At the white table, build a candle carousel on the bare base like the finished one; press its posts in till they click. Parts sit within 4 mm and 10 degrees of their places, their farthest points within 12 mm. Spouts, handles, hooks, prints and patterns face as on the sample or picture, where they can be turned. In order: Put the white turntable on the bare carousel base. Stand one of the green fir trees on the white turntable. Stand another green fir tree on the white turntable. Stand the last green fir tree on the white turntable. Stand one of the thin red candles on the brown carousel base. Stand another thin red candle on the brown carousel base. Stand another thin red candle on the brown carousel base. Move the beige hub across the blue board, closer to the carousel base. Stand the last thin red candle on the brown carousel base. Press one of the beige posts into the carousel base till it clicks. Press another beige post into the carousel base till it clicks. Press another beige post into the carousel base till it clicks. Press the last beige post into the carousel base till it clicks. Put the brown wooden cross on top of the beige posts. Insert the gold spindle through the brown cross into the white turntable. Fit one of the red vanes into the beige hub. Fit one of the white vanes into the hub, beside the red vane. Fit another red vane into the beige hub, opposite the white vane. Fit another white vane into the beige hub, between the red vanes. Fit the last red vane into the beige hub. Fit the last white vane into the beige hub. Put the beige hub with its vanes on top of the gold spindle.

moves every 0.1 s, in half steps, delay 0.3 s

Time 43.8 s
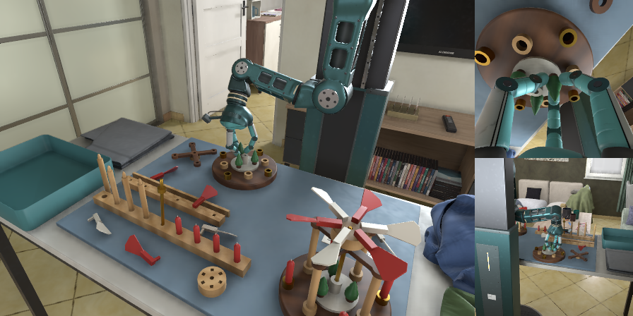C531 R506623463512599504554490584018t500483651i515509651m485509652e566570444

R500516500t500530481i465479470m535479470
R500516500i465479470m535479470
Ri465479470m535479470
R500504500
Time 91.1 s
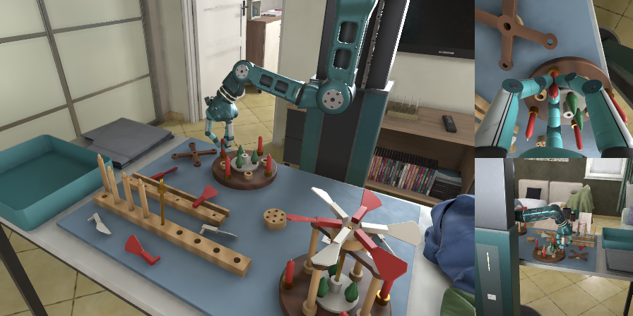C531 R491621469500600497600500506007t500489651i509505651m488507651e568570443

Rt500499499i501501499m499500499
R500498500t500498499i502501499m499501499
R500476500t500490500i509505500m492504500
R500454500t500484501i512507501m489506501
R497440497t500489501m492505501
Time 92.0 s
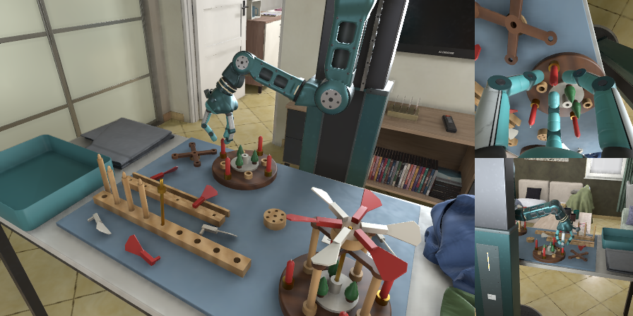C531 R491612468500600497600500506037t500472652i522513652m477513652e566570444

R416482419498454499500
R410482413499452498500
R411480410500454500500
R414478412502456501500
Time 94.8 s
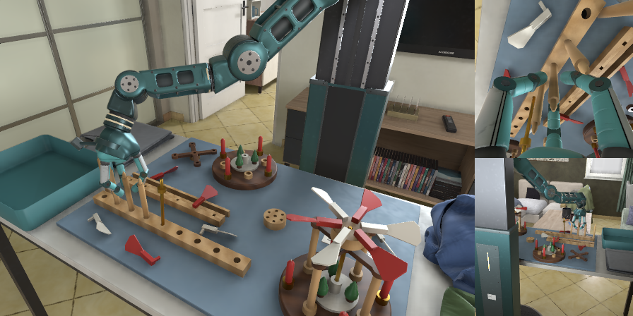C531 R435616400500600500551500586021t500481652i516509652m484509652e507543430

Rt500504500i495497500m504498500
Rt500502501i498499500m502499500
Rt500505497i492495495m508495495
Rt500511493i484491489m516491489
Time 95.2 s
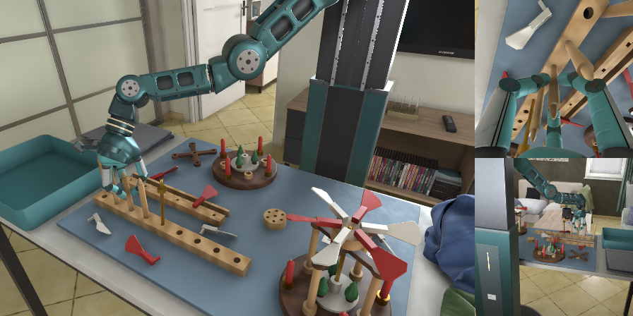C531 R435617400499600500551500586012t500486652i512507653m488507653e507543430

Rt500516490i479488485m522488485
R500496500m520488486
R500480500t500515492m519489487
R500460500
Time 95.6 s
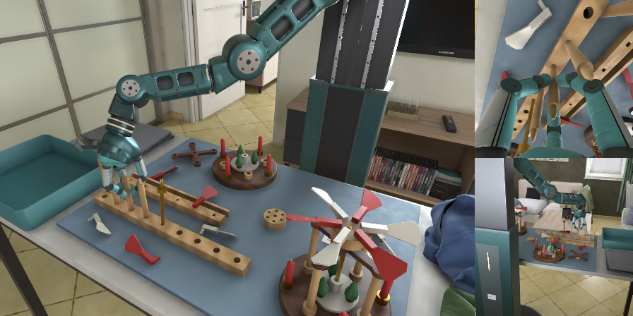C531 R435617400500600500551500586008t500487651i510506652m489506652e507543430

R505454505
R518458512499498498500
R543470528499496496500
R569480541499494496500
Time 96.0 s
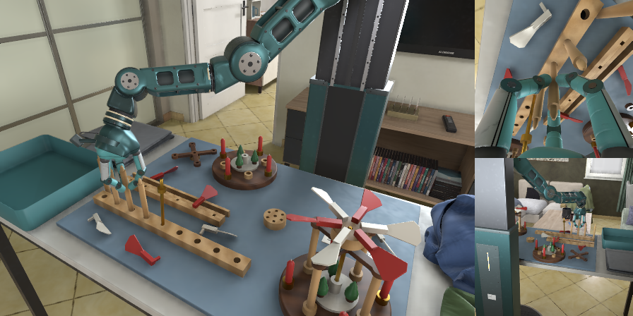C531 R435611400499600500551501586008t500487651i510506652m490506651e509545430

R594488549499492498500
R611488550500492500500
R621490550498496501500
R626492551496500501500
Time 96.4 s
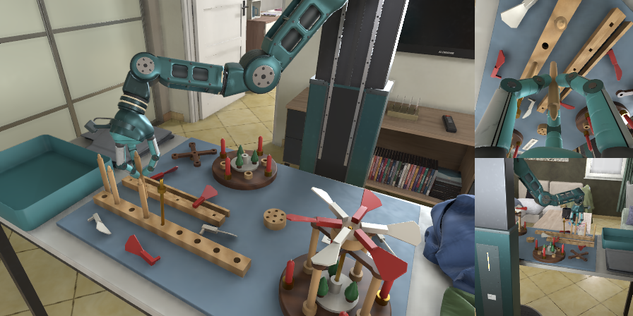C531 R448606408501600499547501588008t500487651i510506652m490506651e521556435

R626494551496504501500
R626496552498508501500
R626502552498514499500
R625510555497522497500
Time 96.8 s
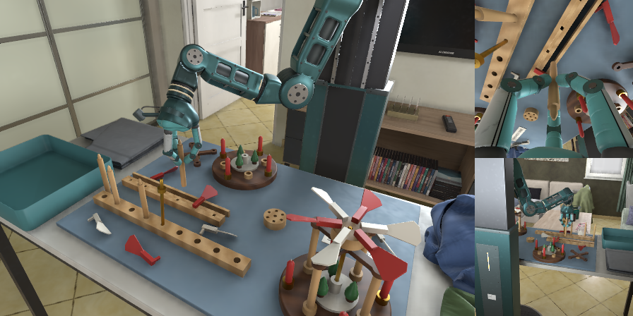C531 R474603419498600497547504588008t500487651i510506652m490506651e546567442

R615514558499530496500
R601516559505534496500
R578514549507530496500
R551512536507522496500
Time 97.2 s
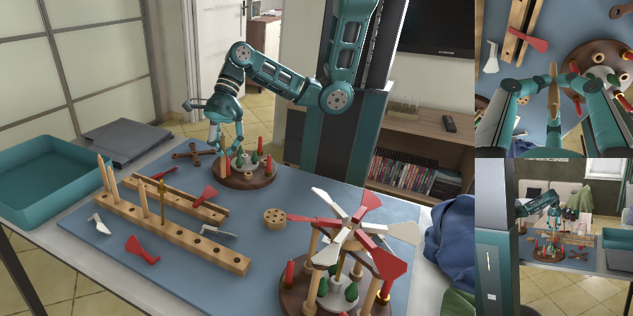C531 R500604431498600495559505580008t500487651i510506652m490506651e573570443

R524508520506512498500
hold
hold
R500500500
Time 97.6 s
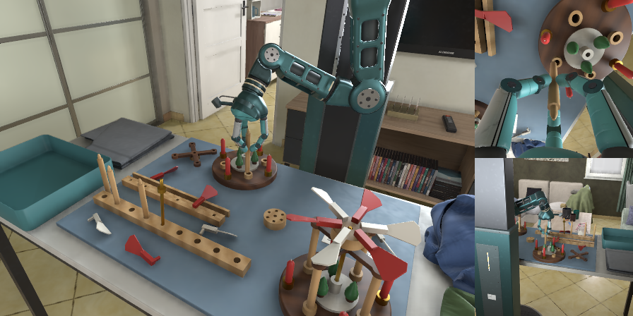C531 R512607439499600499572501569008t500487651i510506652m490506651e587567440

hold
R502506501502500499500
R502512501
R500512500502500501500
R500508500
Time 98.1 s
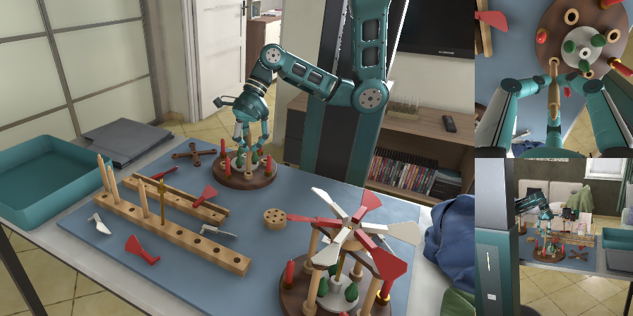C531 R512607439499600500572501569008t500487651i510506652m490506651e588567440

R500508500
R500508500
hold
hold
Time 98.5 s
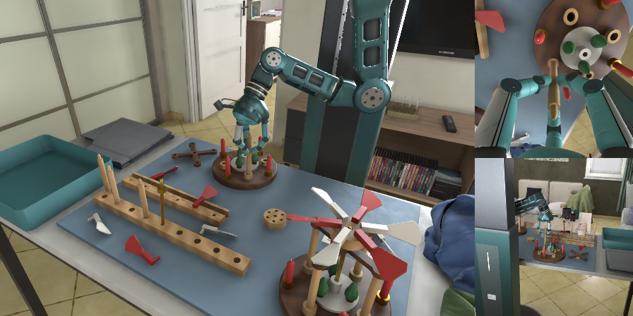C531 R512609439499600502572500569008t500487651i510506652m490506651e589567440

hold
R500508500t500523486i472483477m528483478
R500516500t500529480i465479467m534479469
R500520500i465479467m534479468
R500518500i465479466m534479468
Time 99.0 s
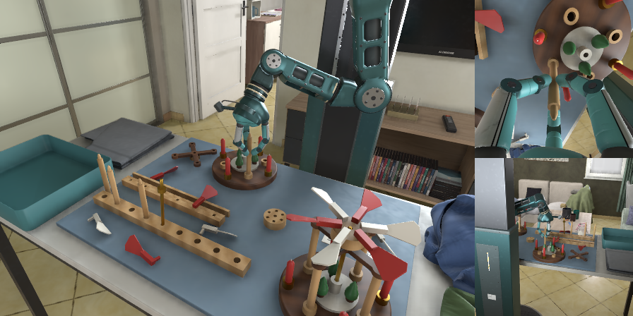C531 R512610439499600501572500569008t500487651i510506652m490506651e589567440

R502522499i465479467
R502526499i465479467m534480469
R504526499
hold
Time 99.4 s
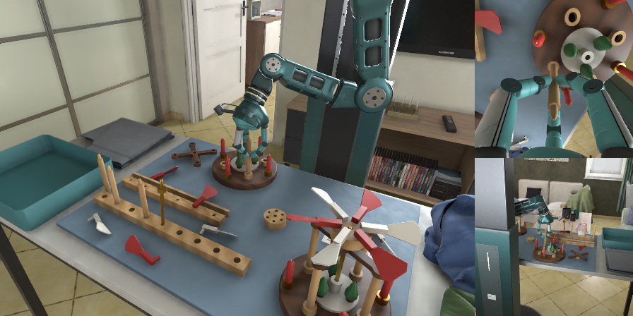C531 R512613439498600501572501569007t500488651i510506651m490506651e589567440

hold
R504512501t500515492i480488487m520489487
R504502501t500500501i499500500m501500500
R500502500t500499500i501500500m499500500
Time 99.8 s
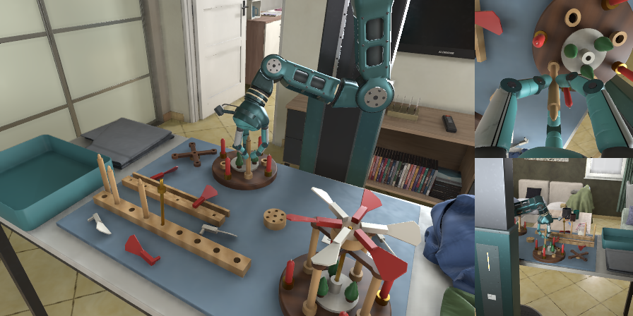C531 R512613439497600501572501569007t500488650i510506651m490506650e590567440

Rt500499500i501500500
Rt500499499i501500499m499500499
R502498501t500498499i501501499m499501499
R500476500t500490500i509505500m491505500
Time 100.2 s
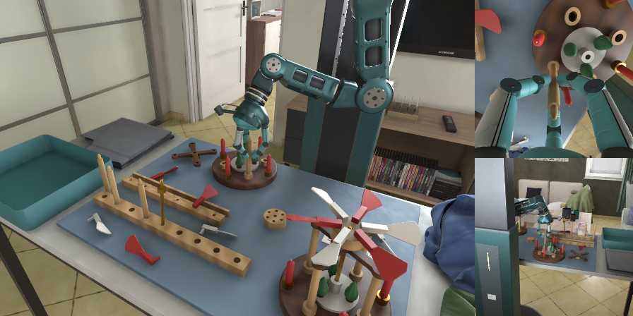C531 R512613439499600501572500569011t500486652i512507652m488507651e590567440

R500450500t500486501i512507501m488507502
R498426501t500489501i510505501m490506502
R498418499t500496501
R491426496500498500500
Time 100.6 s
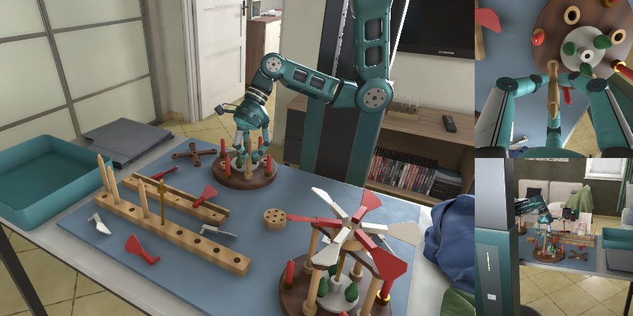C531 R512610439499600501572500569022t500479651i516509651m484509651e589567440

R477442492501494502500
R443458480499488504500
R411472470500482506500
R387482467499480502500
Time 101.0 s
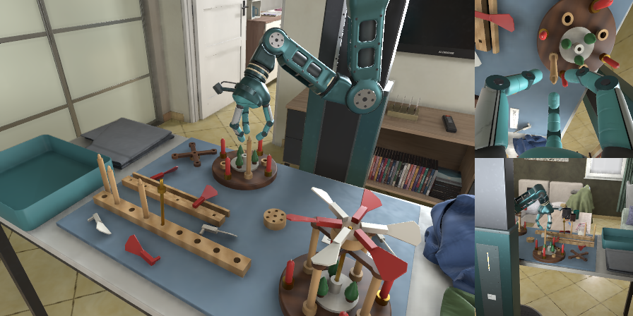C531 R511594439498600502571500570038t500472652i524514652m477513652e580569442

R375490466499482498500
R372492465499488496500
R372492465499492496500
R375492466499496496500
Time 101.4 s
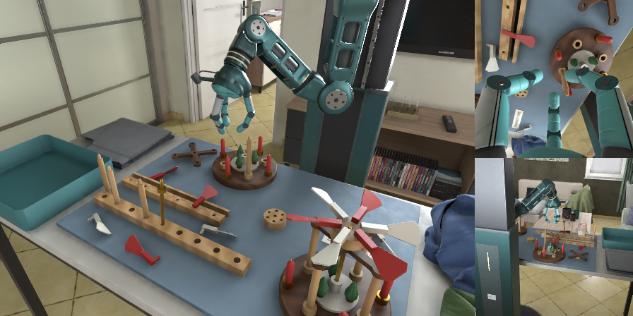C531 R491588433495600501562502578038t500473652i524514652m477514652e555569444

R373492466499500496500
R372492465499504496500
R375492466499506498500
R379490467498508501500
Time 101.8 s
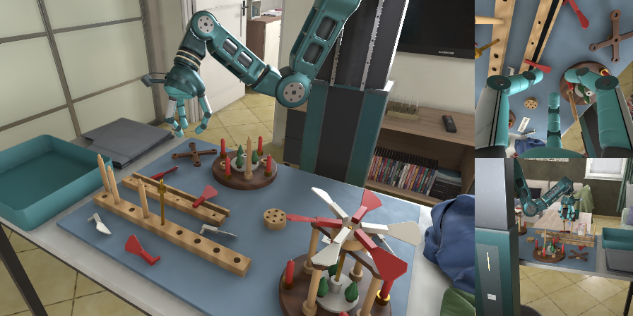C531 R465587425500600501558500582038t500472652i524514652m477514652e529561441

R390490470499510502500
R415492478499510504500
R442496487502508506500
R471500493
